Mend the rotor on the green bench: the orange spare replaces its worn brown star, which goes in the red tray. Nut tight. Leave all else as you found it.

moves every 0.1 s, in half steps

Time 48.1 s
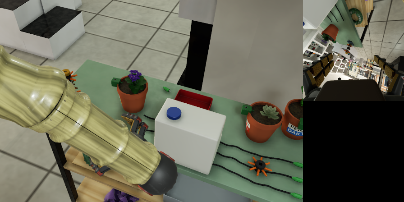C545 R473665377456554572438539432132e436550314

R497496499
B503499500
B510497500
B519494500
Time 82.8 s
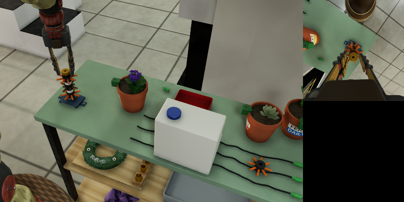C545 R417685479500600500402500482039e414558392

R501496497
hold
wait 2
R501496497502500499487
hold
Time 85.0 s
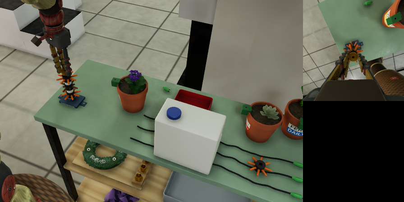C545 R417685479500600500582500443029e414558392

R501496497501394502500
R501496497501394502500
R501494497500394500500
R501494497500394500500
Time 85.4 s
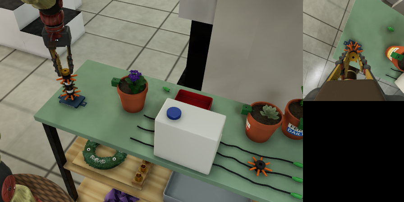C545 R417685479500600500598500519029e414558392

R501494497500392500500
R501494497500392500500
R501494497500394500500
R501494497500394500500
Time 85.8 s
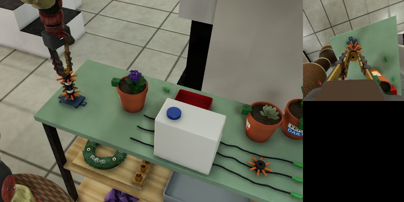C545 R417685480500600500553499584029e414558392

R501494497501394502500
R501494497499394503500
R501494497500394500500
R501494497500392500500
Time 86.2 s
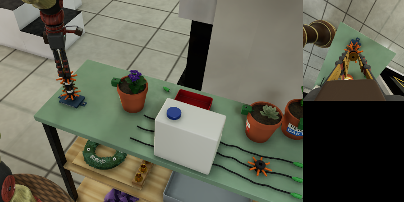C545 R417685480499600500476500597029e415558392

R501494497500392500500
R501494497502394499500
R501494497502394499500
R501494497500400500500
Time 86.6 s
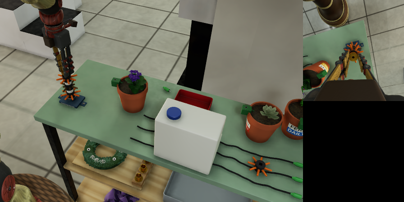C545 R417685479500600500413500550029e414558392

R501494497501438502500
hold
R501494497502498499500
hold
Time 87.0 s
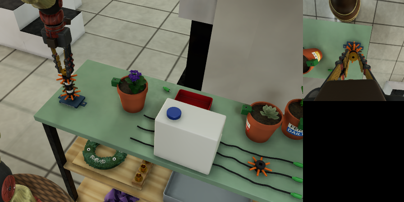C545 R417685479500600500403500524029e414558392

hold
R501494497500500500510
R501494497500500500509
hold
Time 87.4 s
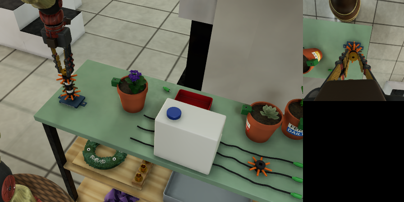C545 R417685480500600500403500524032e414558392

R501496497502504499500
R501498496500522500500
R501498496500546500500
R501498497500574500500
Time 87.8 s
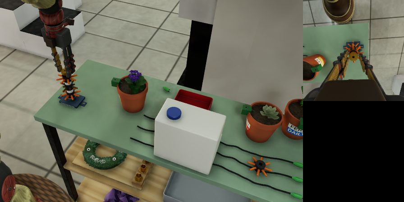C545 R417685480500600500412500548038e414558392

R501498497500596500500
R501498497500604500500
R501498497499606498500
R501496497499606498500
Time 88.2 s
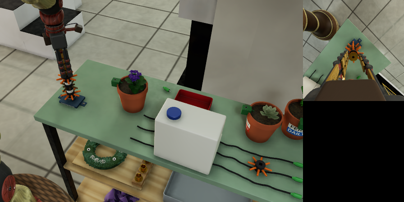C545 R417685480500600500472500596038e414558392

R501496497500606500500
R501496497502606499500
R501496496500606500500
R501496496500606500500
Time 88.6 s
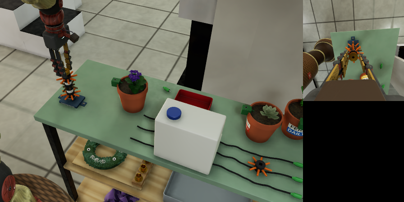C545 R417685480500600500549500587038e414558392

R503496497499606498500
R501496497499606498500
R501496497500606500500
R501496496500606500500
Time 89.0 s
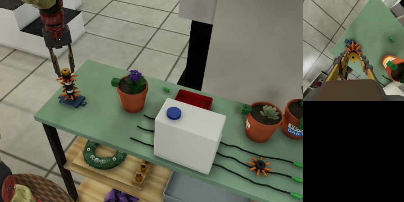C545 R417685480500600500597500525038e414558392

R501496496500608500500
R501496496500606500500
R501496496500606500500
R501496496499606498500
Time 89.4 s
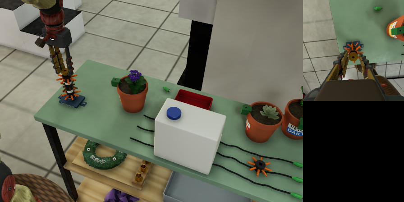C545 R417685479500600500585500447038e415558392

R501496497499606498500
R499496498502606499500
R499498496502606499500
R501496496500606500500
